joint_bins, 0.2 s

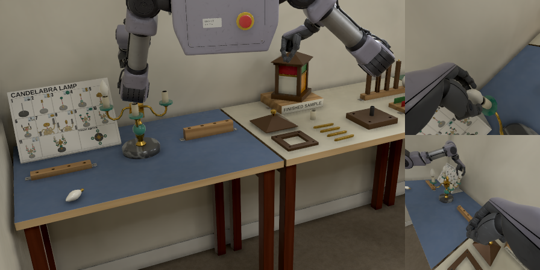R joints 4 47 129 83 -83 -6, 394 -256 376, -21 25 -94, 66 75 5, 0, tips 15 41 124, 21 52 125, 5 49 125, -12 41 60, -27 39 55. L joints 17 13 101 8 -82 11, 560 358 293, 0 -1 -100, -99 -16 0, 37, tips 15 -21 124, 23 -73 125, 5 -73 125, -11 -41 63, -27 -39 56. Torso joints 710. Base. Camera -1339 68 831, 92 1 -40, -1 -100 -5

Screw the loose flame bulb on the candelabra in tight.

128 128 128 128 128 128 0 128 128 128 128 128 128 128 128 128 128 128 128 128 128 128 136 104 112 62 119 191 102 128 129 128 128 127 128 128 128 128 128 128 129 128 128 129 128 128 128 128
